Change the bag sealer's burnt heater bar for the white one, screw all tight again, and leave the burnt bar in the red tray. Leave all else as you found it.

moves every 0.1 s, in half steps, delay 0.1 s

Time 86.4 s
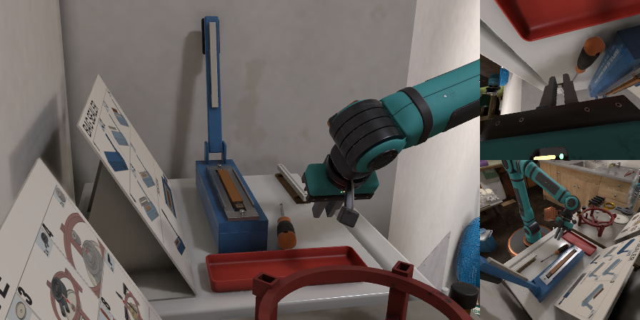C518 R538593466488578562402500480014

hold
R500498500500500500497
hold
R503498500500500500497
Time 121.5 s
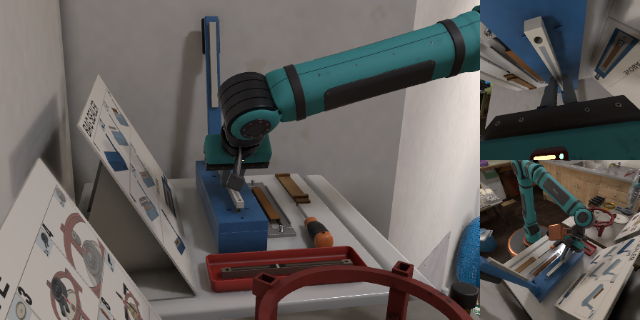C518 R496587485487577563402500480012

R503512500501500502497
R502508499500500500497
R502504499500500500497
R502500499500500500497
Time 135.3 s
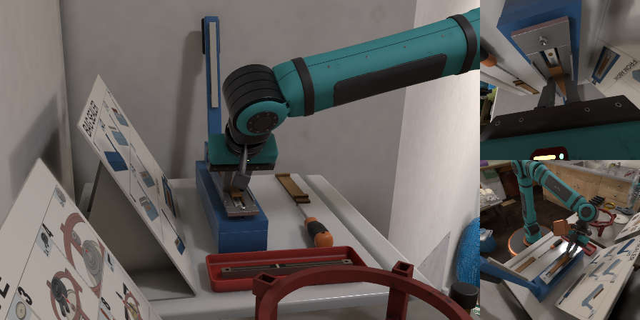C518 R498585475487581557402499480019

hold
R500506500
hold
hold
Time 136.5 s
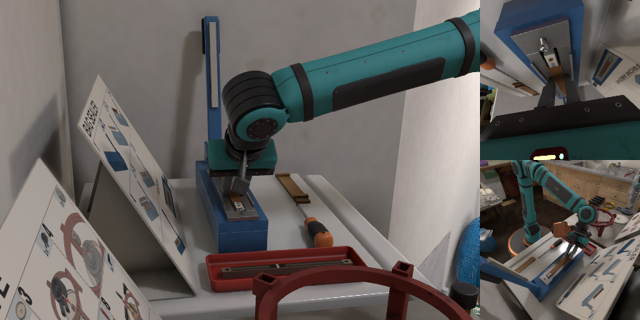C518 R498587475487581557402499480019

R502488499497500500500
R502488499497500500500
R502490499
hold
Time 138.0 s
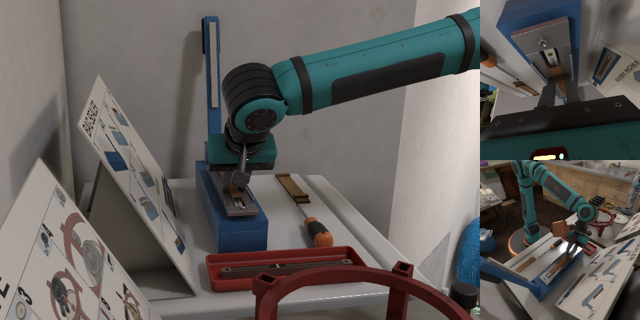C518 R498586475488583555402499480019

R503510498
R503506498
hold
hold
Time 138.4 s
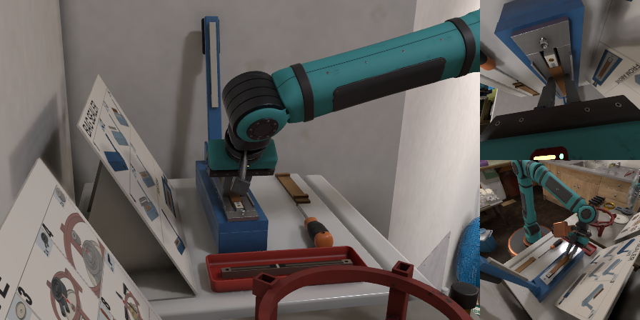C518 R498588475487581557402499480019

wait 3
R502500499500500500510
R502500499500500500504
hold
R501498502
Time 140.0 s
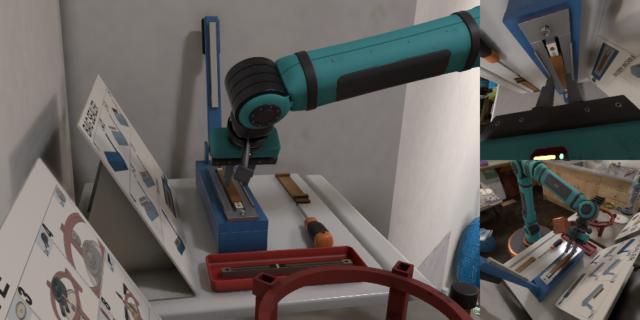C518 R501580474487581557402499480023

R638500455507504499500
R650518451507504499500
R648542452507504499500
R639556454507504499500
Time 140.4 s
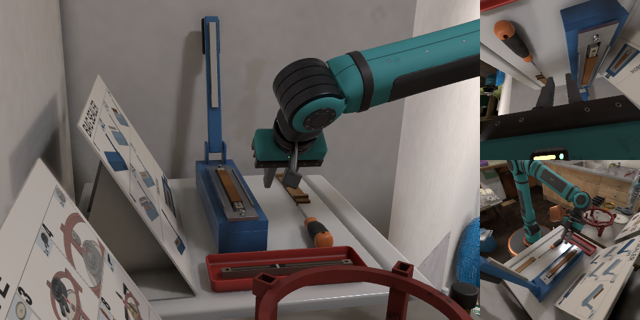C518 R523582467488578561402499482023

R610560465
R573556476
R537542489
R516530495
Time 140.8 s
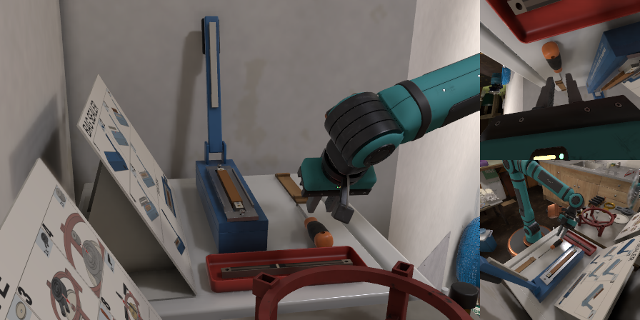C518 R537591462489577563401500483023

R507516499
hold
hold
hold
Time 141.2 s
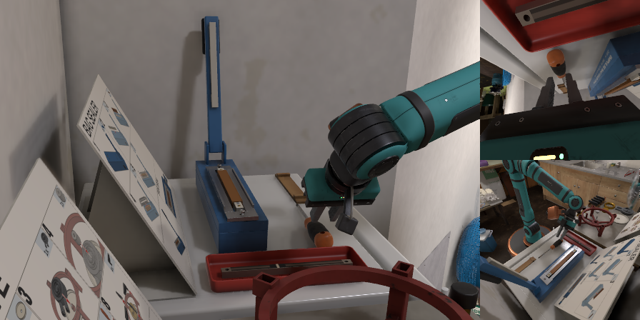C518 R538593462489577563401500483023

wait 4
R501504502501500502524
R501512504501502502500
R501522507
R499530508500502500500
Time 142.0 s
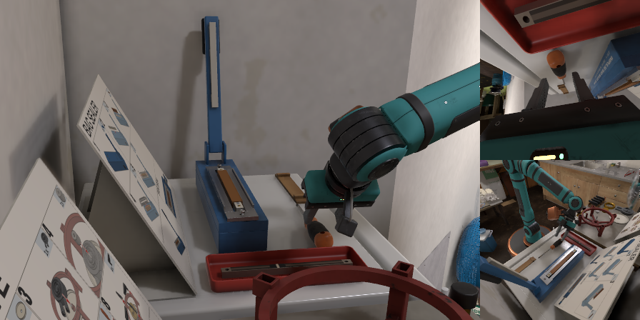C518 R538595462489577563401500484047

R501542507
R501550504
R501546502
R503534500
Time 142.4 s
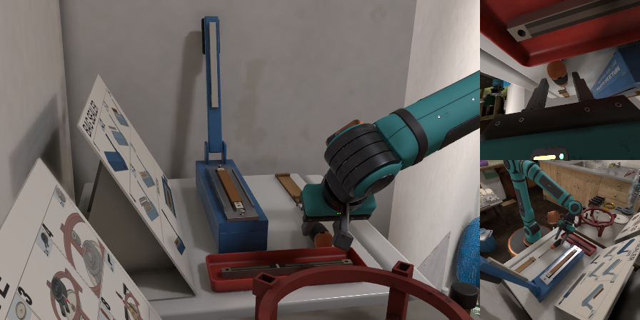C518 R538602463490577563401500484047

hold
hold
hold
hold
R502498499500500500497
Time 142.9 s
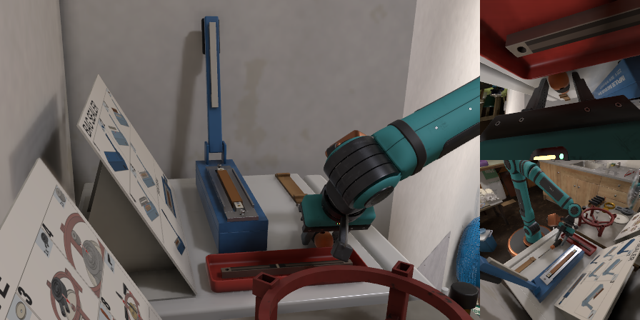C518 R538605463490577563401500484047

hold
R500498500500500500497
R501498502
R501498502500500500497
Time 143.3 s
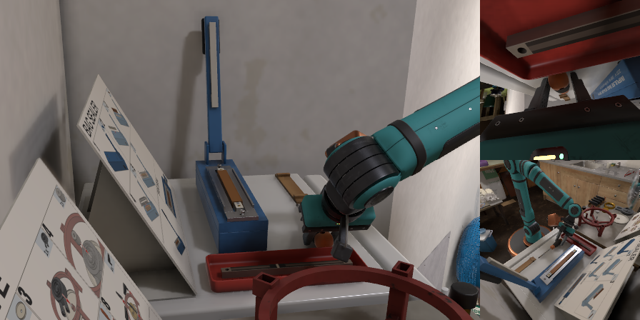C518 R538605463490577563401500484041

hold
R503498500500500500497
hold
R503498500500500500497
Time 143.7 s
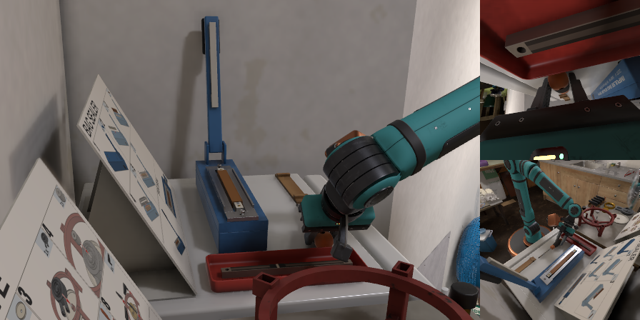C518 R538605463490577563401500484035

hold
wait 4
R500480500
R502458499
R500424497
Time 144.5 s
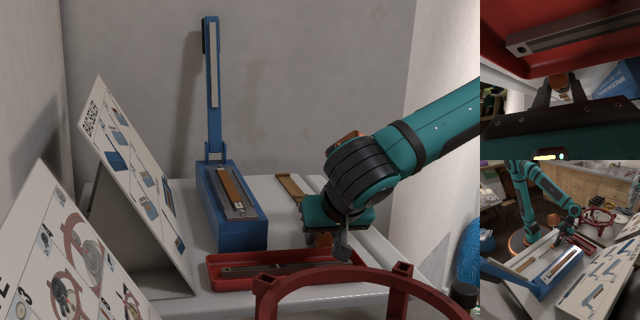C518 R538604463490577563401500484033

R499396493497500500500
R492372483492500499500
R485356471486500498500
R477350457480500498500
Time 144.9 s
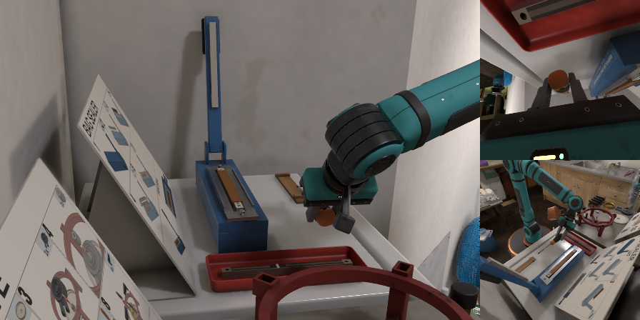C518 R537588461490578561401500484033

R471352447473498495500
R464360434468498495500
R456368425462498494500
R449380415457498493500
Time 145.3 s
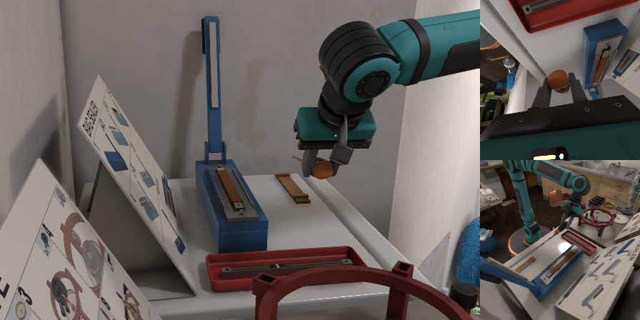C518 R532565453492587549401500483033

R441392409450498491500
R434414402444496490500
R427436400439496490500
R422480401436496489500
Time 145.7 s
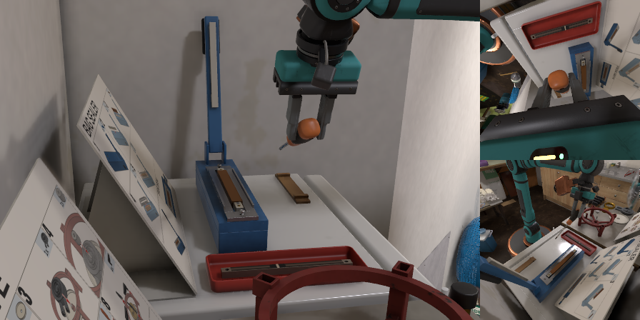C518 R523548438496597524402500482033

R423522408437496488500
R437566430450498491500
R459590454465498494500
R481592476
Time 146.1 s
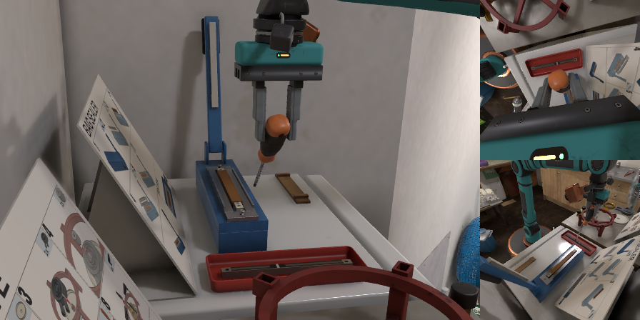C518 R511552424502600492402500480033

R495576494
R497540515500502500500
R492506539506502501500
R487474568510502503500
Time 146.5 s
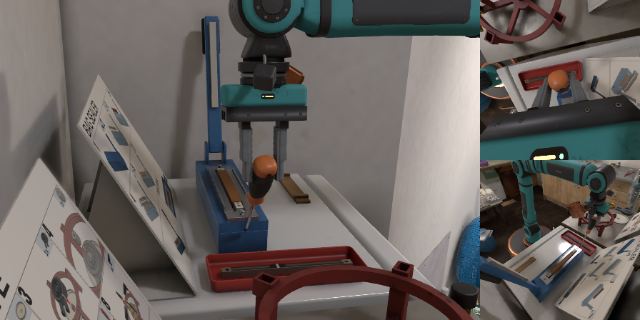C518 R509563423503599487402500480033

R482458593515500503500
R479454613517500505500
R478462618518500504497
R482474600515500503500
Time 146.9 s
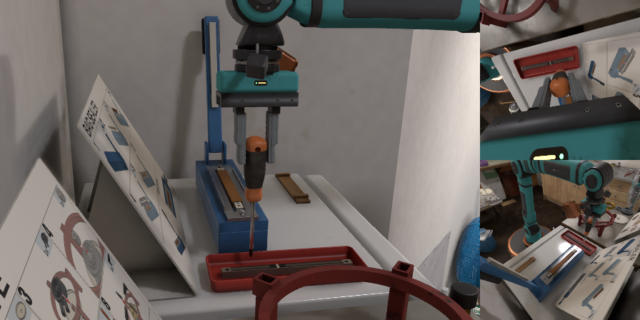C518 R506558438501600494402500480032

R488484573511500501500
R496492541
R499496518
R501496507
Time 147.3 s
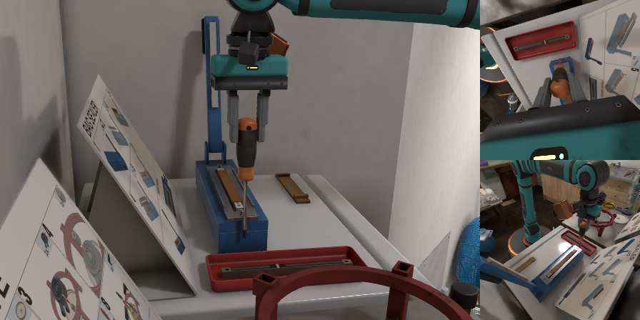C518 R503555449500600499402500480032

hold
hold
R503498500501500502500
hold
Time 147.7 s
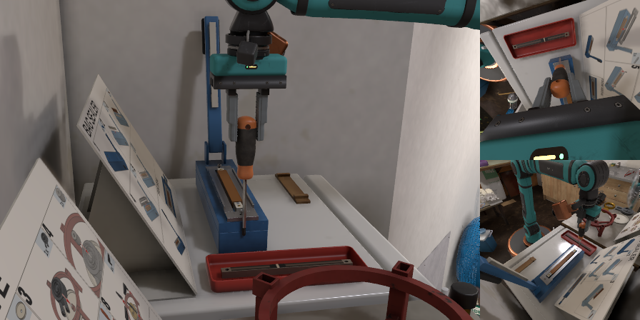C518 R503555450500600500402500480032

hold
hold
R503468498500500500490
R503442495500496500490
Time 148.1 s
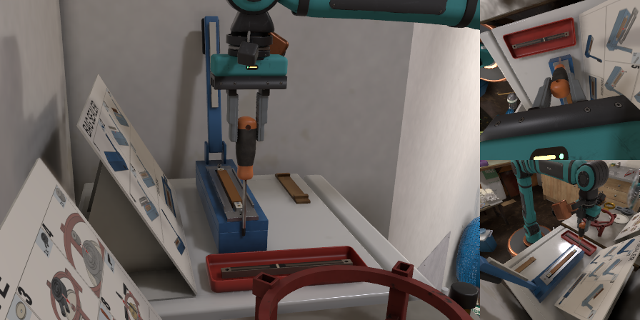C518 R503555450500600500402500480031

R503424495500476500490
R503428498503450500500
R501444502500412500500
R501458504500384500500
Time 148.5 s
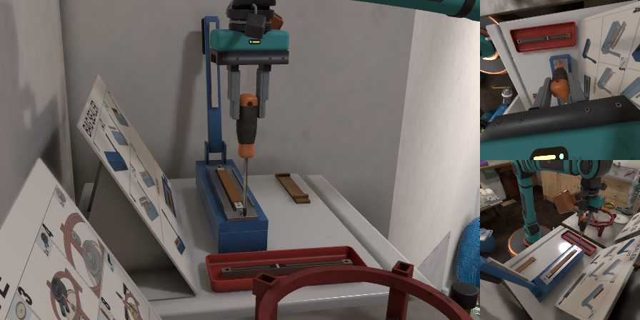C518 R503544449500600500409500459031

R501470507500364500500
R501478507500356500500
R501482507501352502500
R502486506500352500500
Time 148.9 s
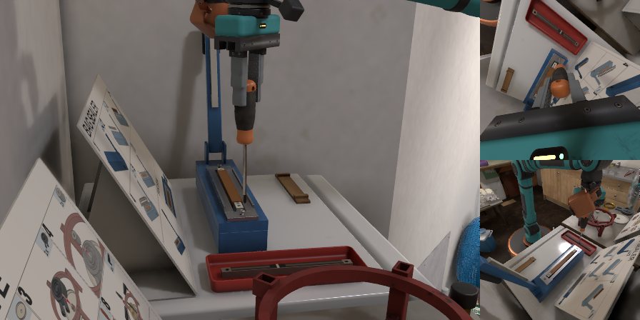C518 R503540451500600500463500407031

R502488506500352500500
R503488508500352500500
R501490507500352500500
R501490507498352501500
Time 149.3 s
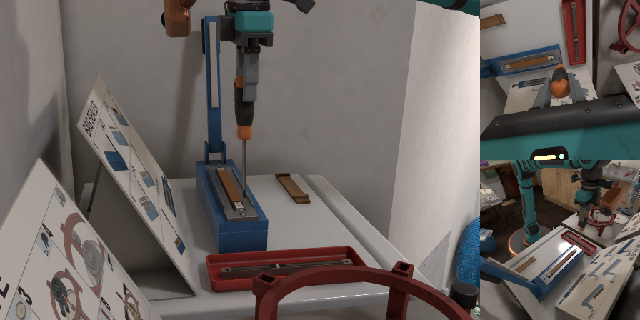C518 R503539452500600501543500410031

R501490507498352501500
R501492507498352501500
R502492506500352500500
R502494506500352500500
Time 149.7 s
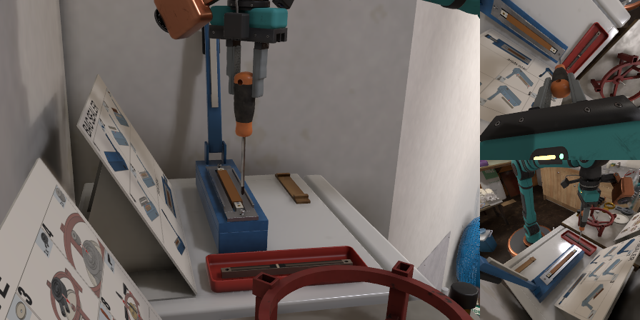C518 R503538453499600500595500470031

R502496506502352499500
R501496507500356500500
R501498507500378500500
R501500504500408500500
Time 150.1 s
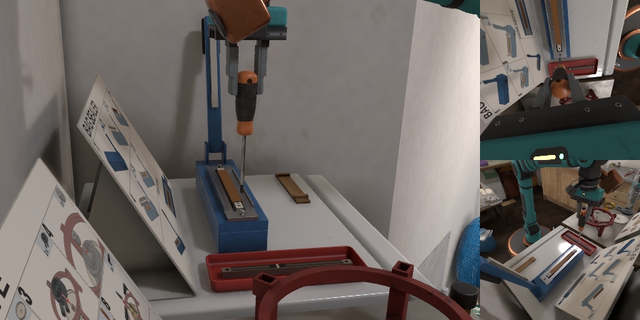C518 R502538454500600500588501547031

R502504503502444499500
R503506500502472499500
R503504500502488499500
hold
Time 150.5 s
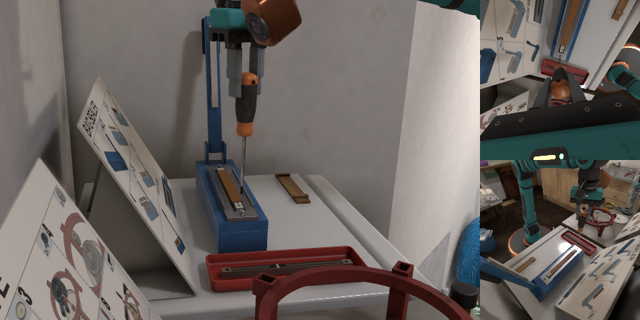C518 R502539455500600500574500567031

hold
hold
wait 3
R506518498500498500500
R506534498500496500500
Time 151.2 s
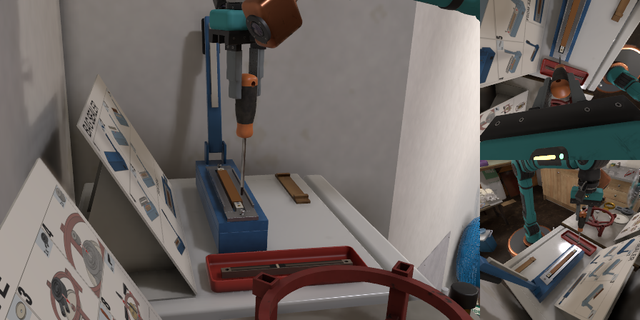C518 R502539455500600500574500568031

R506542498
R505534496
R503524498
R503516498
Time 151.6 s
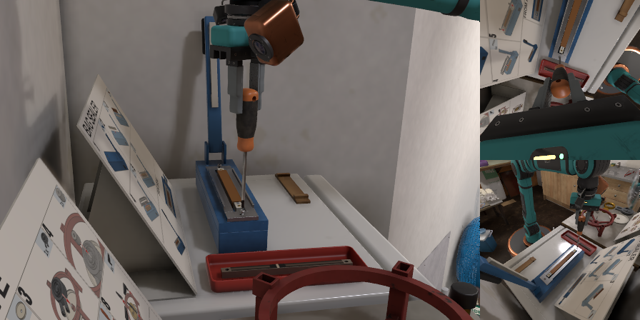C518 R503546454501600500573500569031

R502510499
hold
R502506499500500500500
hold
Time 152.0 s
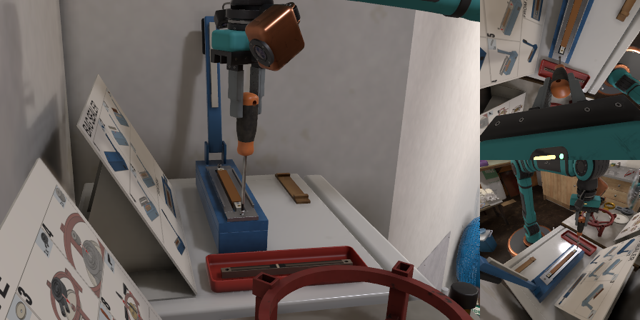C518 R503546454500600500573500569031

hold
hold
R500504500500544500500
R502502499500590500500
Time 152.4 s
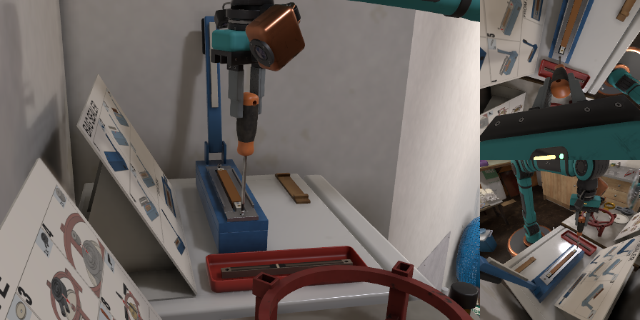C518 R503546454500600500575500566031

R502502499498630501500
R502502499498644501500
R502502499498648501500
R500502500500648500500
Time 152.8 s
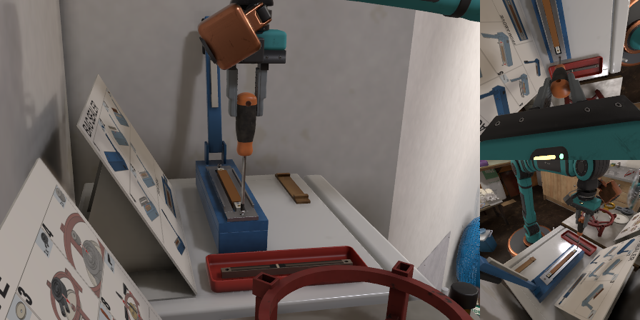C518 R503546454500600500600500499031

R500502500500648500500
R502502499500650500500
R503502500500650500500
R503502500500650500500
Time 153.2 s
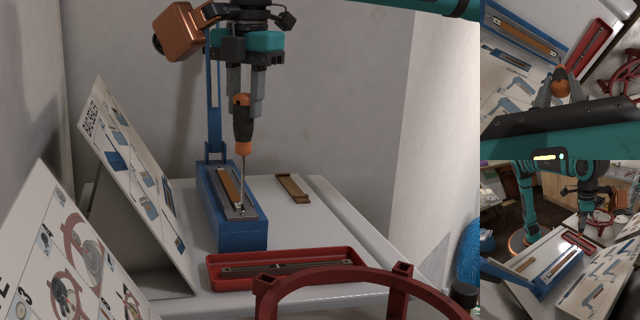C518 R502546454500600500568500426031

R503502500500648500500
R502502499500648500500
R502502499500648500500
R502502499500650500500
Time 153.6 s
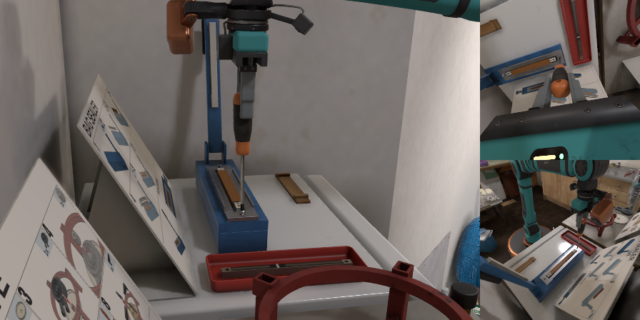C518 R502547454500600500493500400031

R503502500500650500500
R503502500500650500500
R503502500499648498500
R503502500499648498500
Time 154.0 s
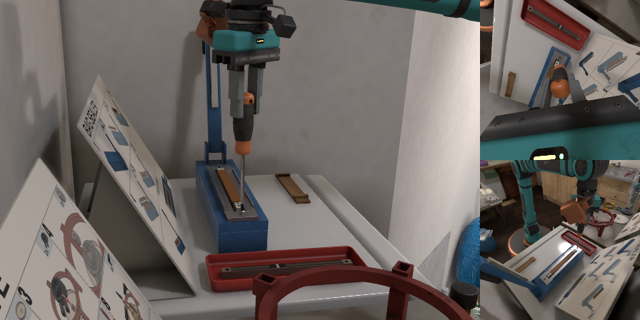C518 R503547455499600500422500438031

R503502500499648498500
R503502500499650498500
R503502500499650498500
R502502499499650498500
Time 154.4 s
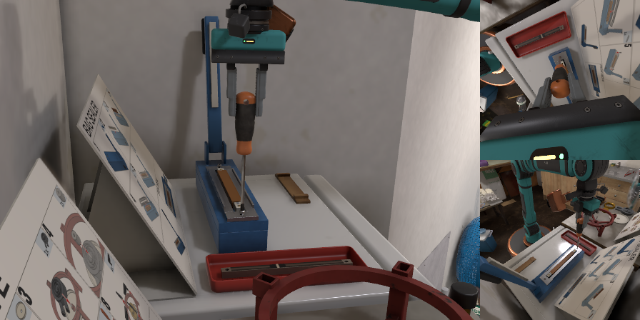C518 R503547455500600500401500514031

R503502498499650498500
R503502498500648500500
R503502498500646500500
R503496500498616501500
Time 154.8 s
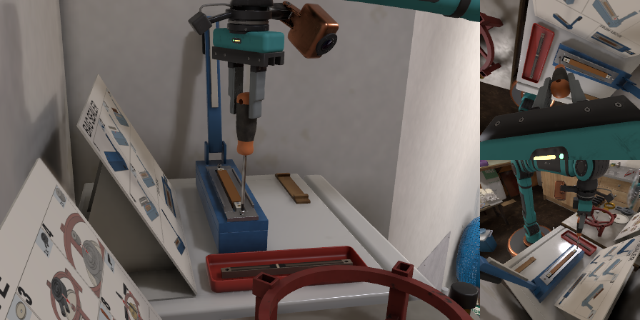C518 R503547455500600501443499582031

R503490500497576500500
R503488500497502500500
R503488500500436500500
R502492499501384502500
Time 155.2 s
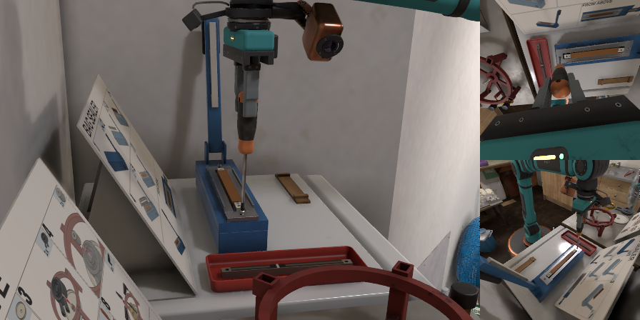C518 R503546455500600499459501591031

R502494499501362502500
R502496499503356500500
R502496499503354500500
R502498499503354500500
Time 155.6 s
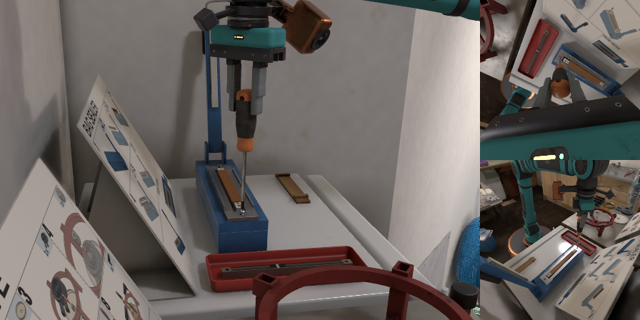C518 R503545455500600500407500537031

R502496499500354500500
R502496499500354500500
R502496499500352500500
R502498499501352502500
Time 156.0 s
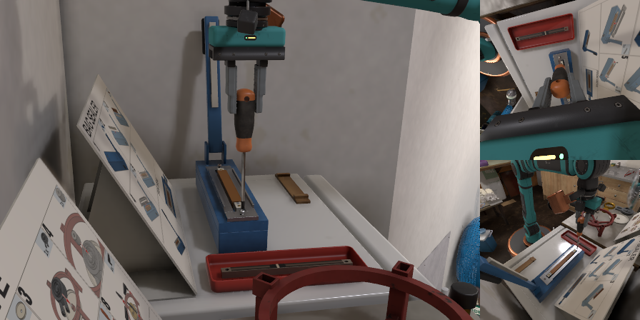C518 R502545455501600500409500458031

R502498499501352502500
R503496498501354502500
R503496498500354500500
R503496498500354500500
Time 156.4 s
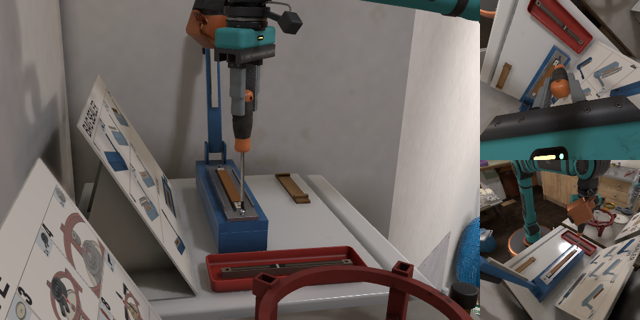C518 R502545454500600501469501405031

R504496499500352500500
R503496500500352500500
R504496499500352500500
R503498498500354500500
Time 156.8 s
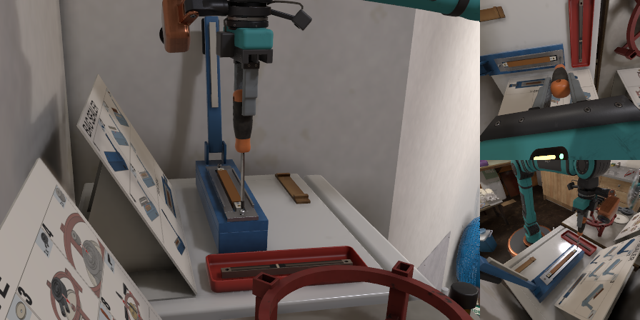C518 R502545454500600501548501412031

R503498498500354500500
R504498499499354498500
R503496500499352498500
R503498500499354498500
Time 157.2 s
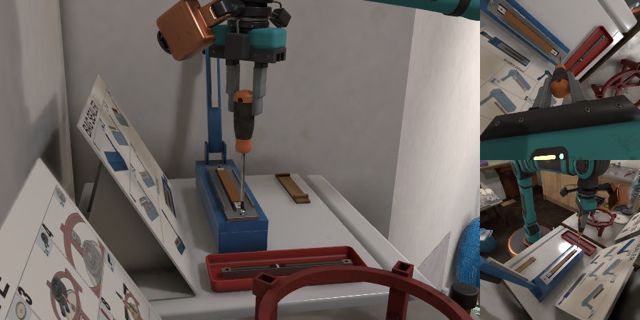C518 R503545454500600500597500475031

R503502500500380500500
R504508499500420500500
R504510499500460500500
hold
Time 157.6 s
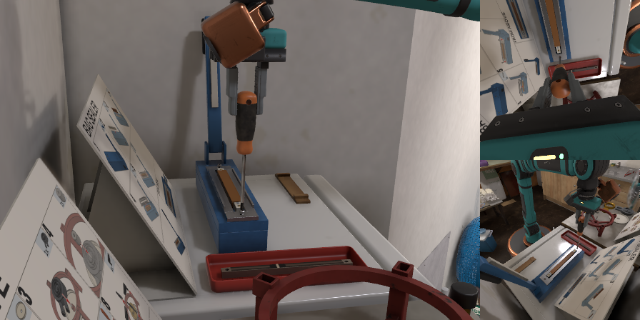C518 R503547454500600500596500528031

hold
hold
R502502499500544500500
R502502499500590500500
